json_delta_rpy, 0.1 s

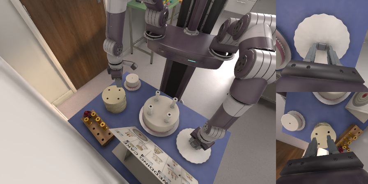R 401 -238 233, 0 0 -100, 88 47 1, 34. L 447 259 36, 1 0 -100, 48 88 0, 38. Base. Camera 760 67 765, -53 -28 -80, -47 88 0

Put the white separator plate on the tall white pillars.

{"left": {"position": {"x": -0.1, "y": 0.0, "z": -1.6}}}
